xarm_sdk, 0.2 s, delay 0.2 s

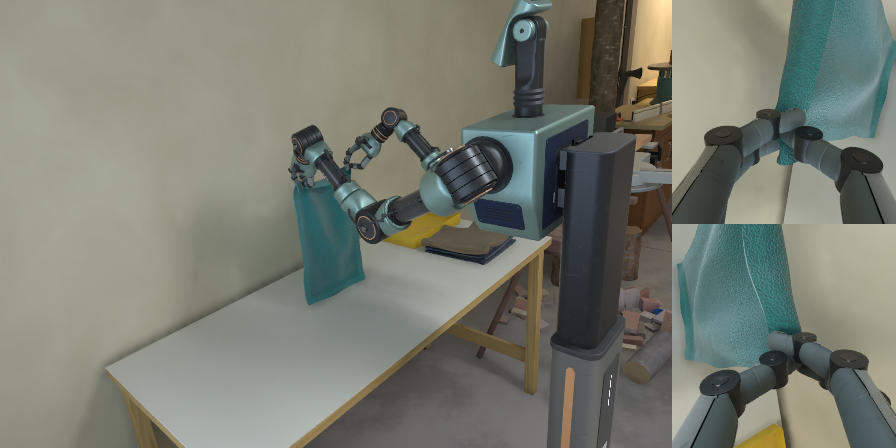R 743 -106 450, 64 35 -68, 75 -11 65, 0, tips 0 7 140, 12 -4 143, -12 16 145. L 749 110 455, 63 -35 -69, -76 -11 -64, 0, tips 0 4 144, 12 8 142, -12 -7 145. Base. Camera -445 1097 876, 68 -64 -35, -71 -70 -10
right.set_servo_cartesian([742.8, -105.7, 449.6, 136.5, -19.4, 99.2])
right.set_gripper_position(0)
right.move_thumb(0.0, 7.1, 140.2)
right.move_index(11.5, -4.3, 142.8)
right.move_middle(-11.5, 16.3, 145.5)
left.set_servo_cartesian([748.8, 109.7, 455.1, -137.1, -19.5, -99.2])
left.set_gripper_position(0)
left.move_thumb(0.0, 4.2, 143.5)
left.move_index(11.5, 7.8, 141.7)
left.move_middle(-11.5, -7.4, 145.2)
base.move(0.0, 0.0, 0.0)

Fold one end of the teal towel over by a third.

right.set_servo_cartesian([792.6, -104.6, 463.3, 132.3, -18.5, 98.5])
right.move_thumb(0.0, 26.4, 124.9)
right.move_index(11.5, -21.1, 132.0)
right.move_middle(-11.5, -5.5, 135.8)
left.set_servo_cartesian([797.8, 109.5, 469.7, -132.5, -18.3, -98.5])
left.move_thumb(0.0, -23.1, 124.8)
left.move_index(11.5, 21.7, 132.3)
left.move_middle(-11.5, 15.1, 133.5)
base.move(0.0, 0.1, 0.0)
